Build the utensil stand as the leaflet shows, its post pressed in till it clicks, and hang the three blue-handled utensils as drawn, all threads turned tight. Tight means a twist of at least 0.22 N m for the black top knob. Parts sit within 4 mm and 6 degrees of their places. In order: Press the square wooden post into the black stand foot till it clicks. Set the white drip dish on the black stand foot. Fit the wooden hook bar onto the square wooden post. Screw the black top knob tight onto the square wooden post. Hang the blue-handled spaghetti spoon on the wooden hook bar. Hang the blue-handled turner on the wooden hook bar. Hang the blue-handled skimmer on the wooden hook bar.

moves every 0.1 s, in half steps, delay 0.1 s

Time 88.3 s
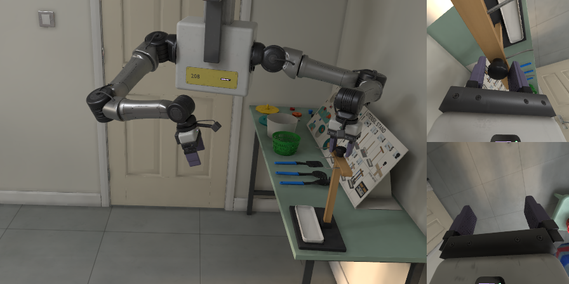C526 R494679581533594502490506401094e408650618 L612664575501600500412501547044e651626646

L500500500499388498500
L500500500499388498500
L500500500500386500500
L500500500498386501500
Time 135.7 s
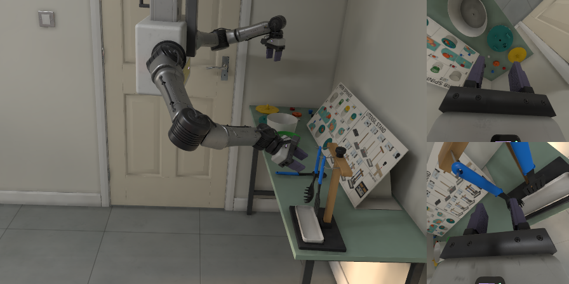C526 R588687598585552498467551421044e489640548 L581646808499600501440499580048e510631832

R503516558552530509500
R503516555550532510500
R505516554548534511500
R505516554548534511500
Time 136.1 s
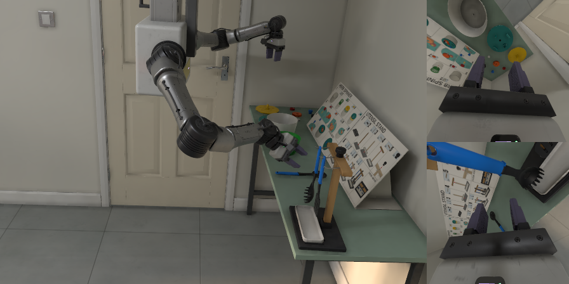C526 R589690610580560499446572455044e495648553 L582646808499600501440499580048e510631832

R504518552548534511500
R504518552547536513500
R504518552547538513500
R505518554545538514500
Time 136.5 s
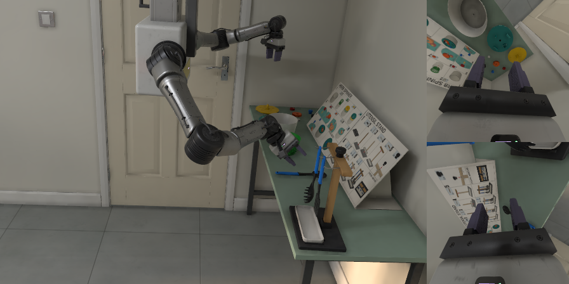C526 R589694620575566501434575493044e499655559 L581646808499600501440499580048e510631832

R505520554544538515500
R505518554542540513500
R505520554541542515500
R506520555539544516500e525540554
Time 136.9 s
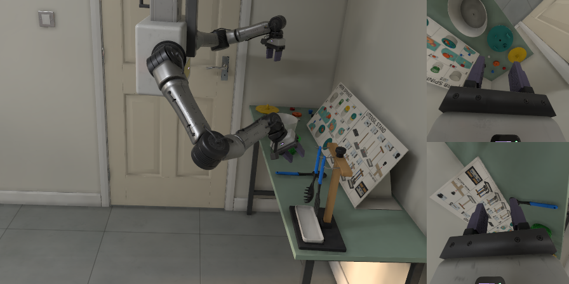C526 R590698632568574502431562537044e504665568 L582646808499600501440499580048e510631832

R505522556539544516500
R505522556536544515500
R504526559535546516500
R505526564533548518500
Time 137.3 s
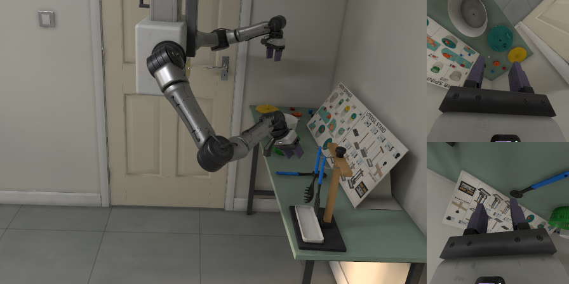C526 R591703644559581503444538573044e509674581 L582646808499600501440499580048e510631832

R507528567532548516500
R507532570529550516500
R505538574528552517500
R504544579524546515500
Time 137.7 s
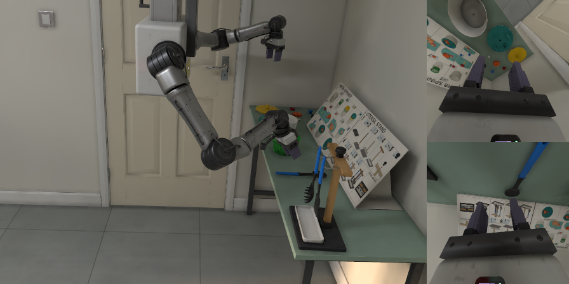C526 R593709659549587502473512595044e512683599 L582646808499600501440499580048e510631832

R503550578517538510500
R500548560510524507500
R496540538505510504500
R496526515500502500500
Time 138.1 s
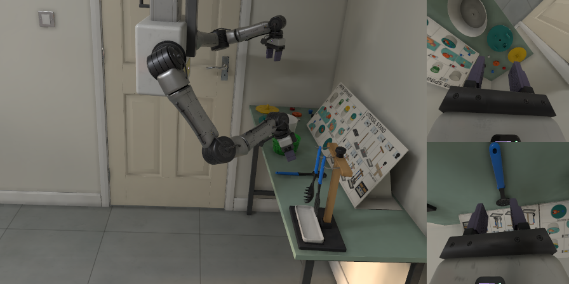C526 R593720674542591502496500600044e513689618 L582646808499600501440499580048e510631832

R498512504
hold
hold
hold
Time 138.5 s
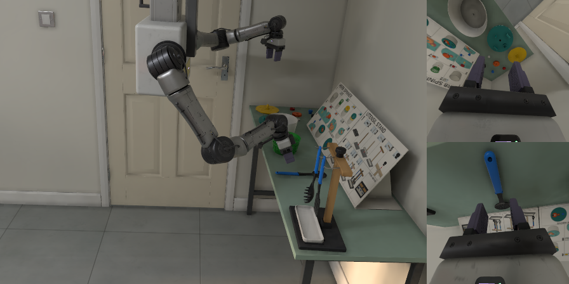C526 R592722675542591501497500600044e512690620 L582646808499600501440499580048e510631832

R504512499
R510528500
R514544502
R518552501
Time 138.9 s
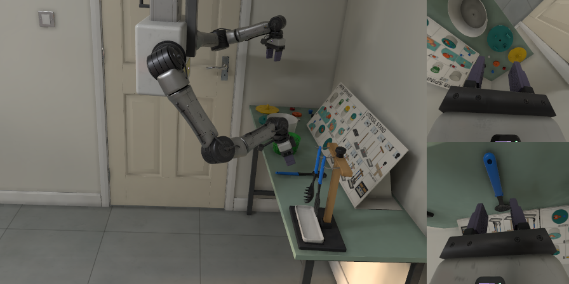C526 R594726675542591501496500600044e512690621 L582646808499600501440499580048e510631832

R520554500e510496513
R520546500502500499460
R517532500502500499460
R508520501500500500460
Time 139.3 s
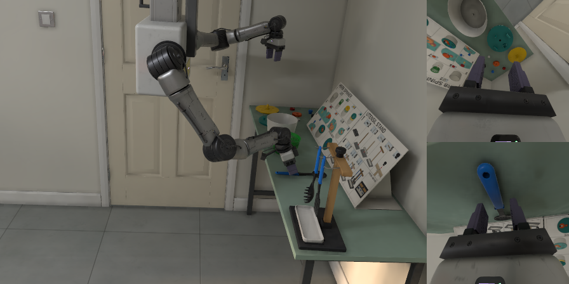C526 R598737675543590502496500600044e514690624 L582646808499600501440499580048e510631832

R503510500
hold
R500500500500500500462
hold
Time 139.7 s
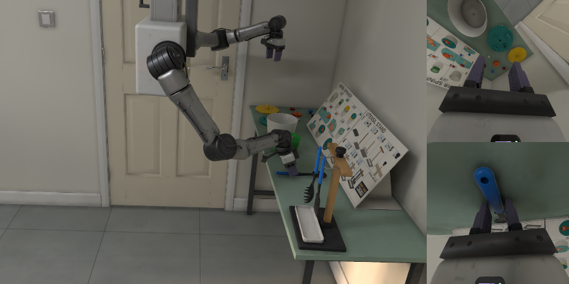C526 R599739675543590502496500600025e514689626 L582646808499600501440499580048e510631832

R500500500
hold
hold
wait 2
R500486500
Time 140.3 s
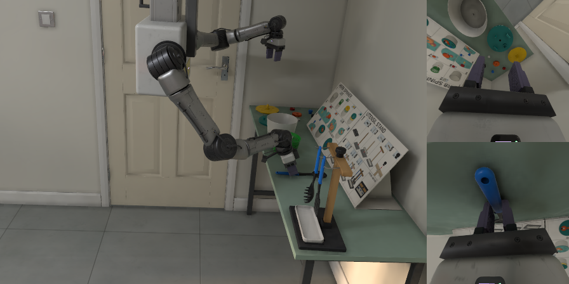C526 R599739675543590502496500600018e514689626 L582646808499600501440499580048e510631832

R500470497500498500500
R497454482496492498500
R493444463492482496500
R486440441485470494500
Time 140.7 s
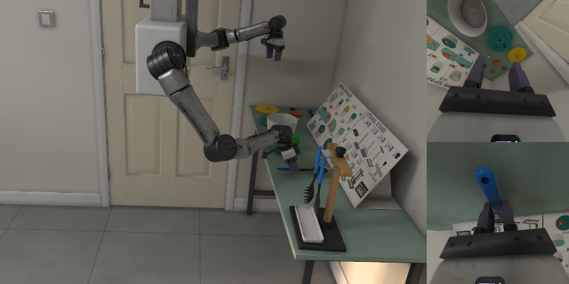C526 R598730671544590502490503599018e514689619 L582646808499600501440499580048e510631832

R481442422478460491500
R481450414473452488500
R483456413470450487500e487462392
R483462418468450487500
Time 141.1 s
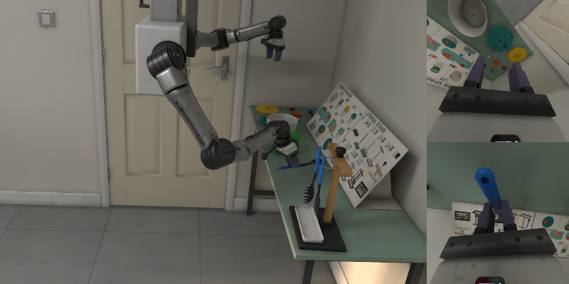C526 R595720656550587501462520590018e512686603 L582646808499600501440499580048e510631832

R486466421466450488500
R487470425466452488500
R486470428465454486500
R487472432463454487500
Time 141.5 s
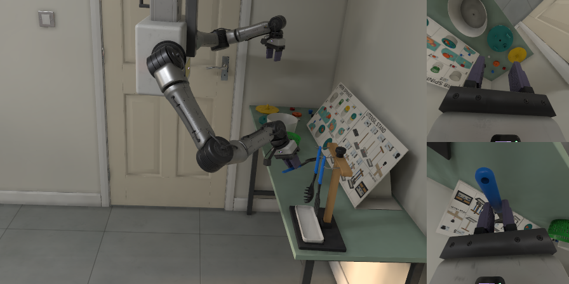C526 R592712639558581500437545563018e508676583 L582646808499600501440499580048e510631832

R490474433462456489500
R490476433459456488500
R488476434458458487500
R489478436459460488500
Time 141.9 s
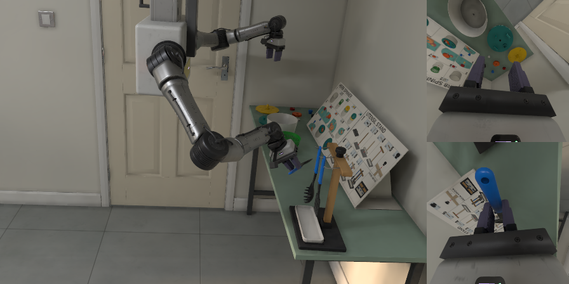C526 R589706622567574497428567517018e502663565 L582646808499600501440499580048e510631832

R491480437457460489500
R491478437457460489500
R491478437454460489500
R491480437454462489500
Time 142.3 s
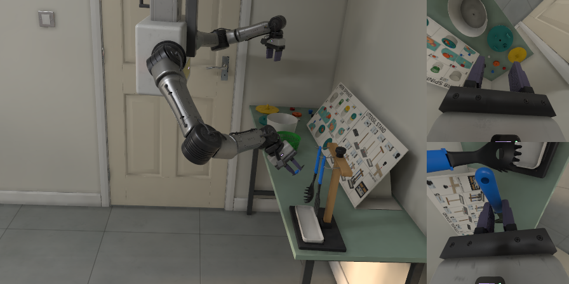C526 R587702610574568496433571478018e497655557 L582646808499600501440499580048e510631832

R491480437453464490500
R492478436453464490500
R494478435453464490500
R494480432453466490500
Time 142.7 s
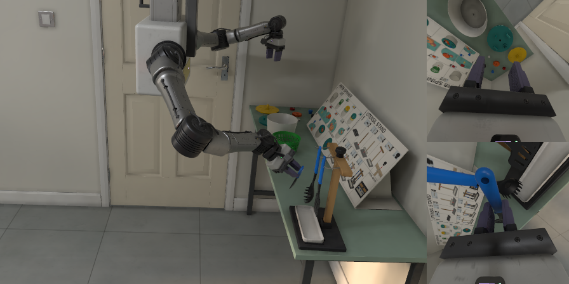C526 R585697597580560495451561438018e490645550 L582646808499600501440499580048e510631832

R494480432451466491500
R495478429451468491500
R495476426450468490500
R497476420448468491500
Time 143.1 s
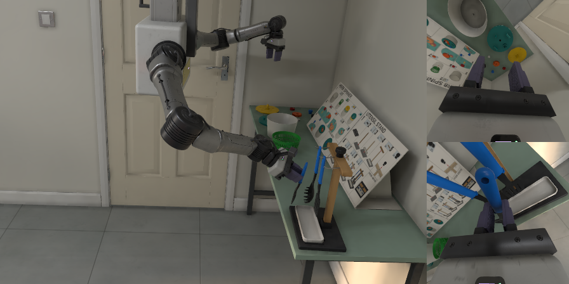C526 R584692579586550495477530407018e480635544 L582646808499600501440499580048e510631832

R502478416451470491500
R511476414461476494500
R519478418472484496500
R526484441486492498500
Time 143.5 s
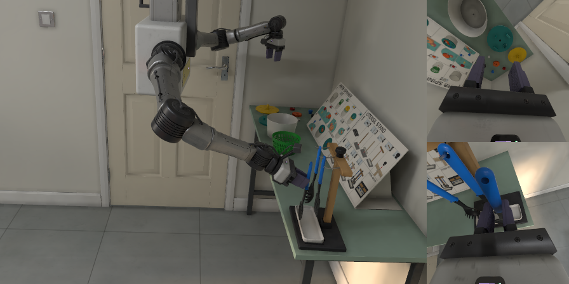C526 R586687563589545497495504400018e476630542 L581646808499600501440499580048e510631832

R529492468496498498500
R519496488
hold
R499500498
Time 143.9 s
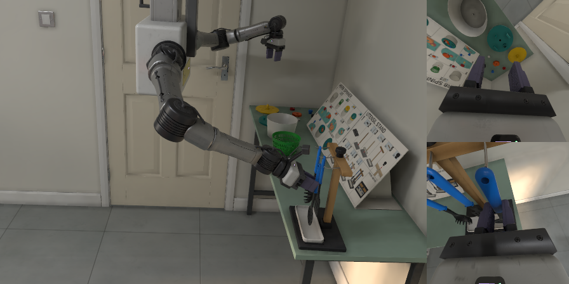C526 R591686557590544497497500400018e477629542 L582646808499600501440499580048e510631832

hold
R501500502
R506502501
R510504500
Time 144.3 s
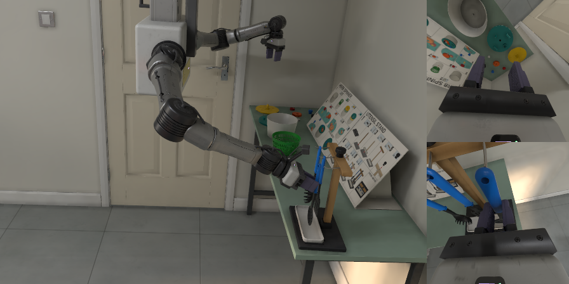C526 R591686557590544497497500400018e477629542 L582646808499600501440499580048e510631832

R513502500
R514500499
R514500499
R514502499
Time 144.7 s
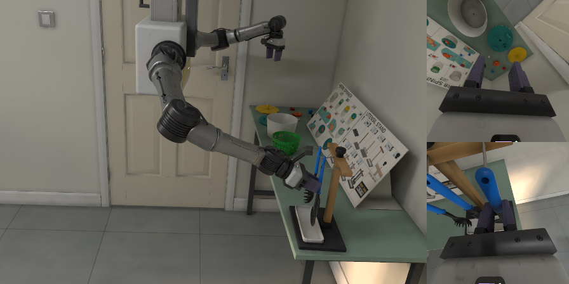C526 R593686557590544497497500400018e479630543 L582646808499600501440499580048e510631832

R517504500
R517504500
R516504501
R512504499
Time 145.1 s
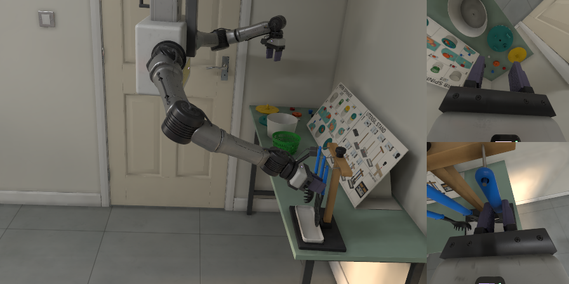C526 R597687557590544497497500400018e483631544 L582646808499600501440499580048e510631832

R507502500
hold
hold
hold
R500500500500498500522
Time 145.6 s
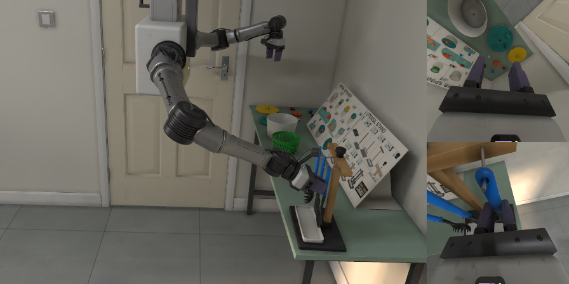C526 R598688556590544497497500400018e484632544 L582646808499600501440499580048e510631832

hold
hold
hold
hold
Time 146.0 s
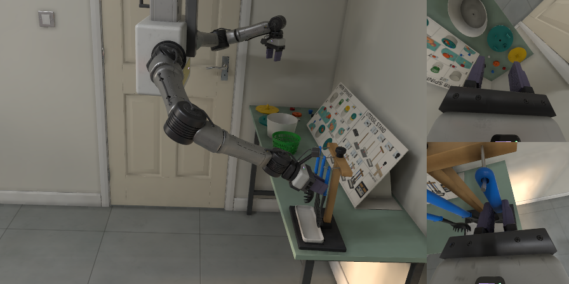C526 R598688556590544498498500400027e484632544 L582646808499600501440499580048e510631832

hold
hold
hold
R493496500
R480490500
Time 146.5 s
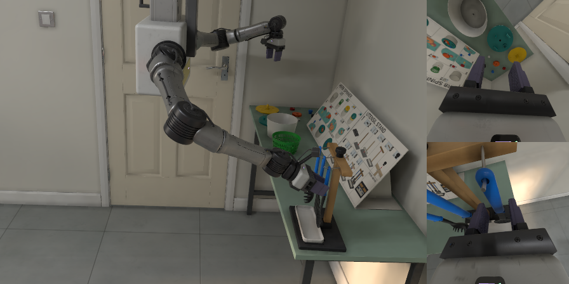C526 R598688556590544498498500400040e484632544 L582646808499600501440499580048e510631832

R463484500
R444480502
R432480503
R427484502
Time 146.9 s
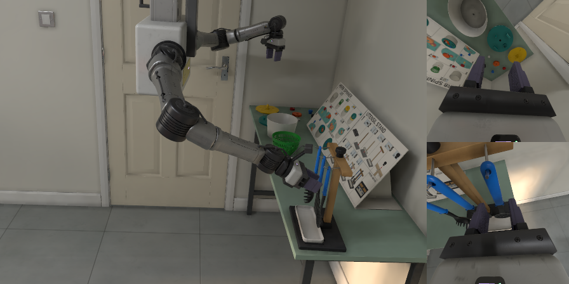C526 R591684557590544498498500400040e477628542 L582646808499600501440499580048e510631832

R434488502
R451492501
R471494502500500500500
hold
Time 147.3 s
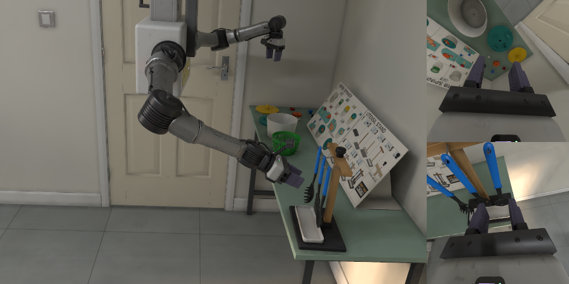C526 R577681557590544498498500400040e466622540 L581646808499600501440499580048e510631832

hold
hold
hold
hold
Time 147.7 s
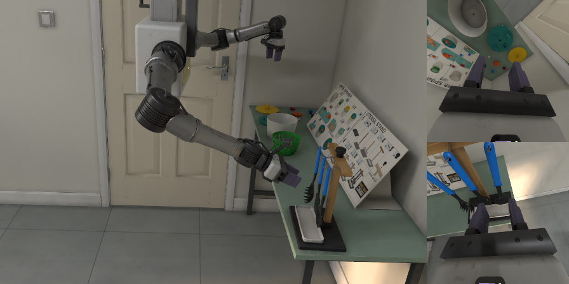C526 R575681557590544498498500400040e465622539 L582646808499600501440499580048e510631832

hold
hold
hold
hold
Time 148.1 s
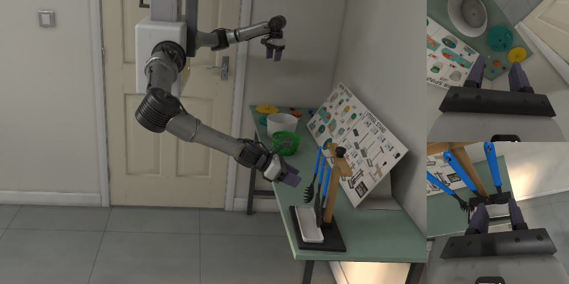C526 R575681557590544498498500400040e465622539 L582646808499600501440499580048e510631832

hold
hold
hold
hold
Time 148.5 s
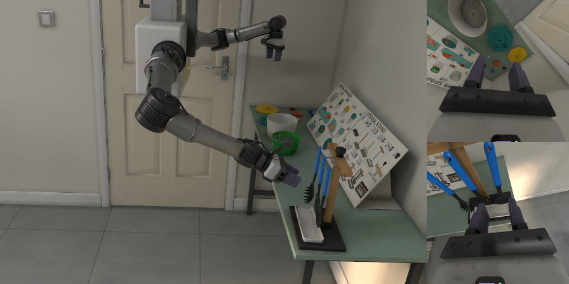C526 R575681557590544498498500400040e465622539 L582646808499600501440499580048e510631832

done
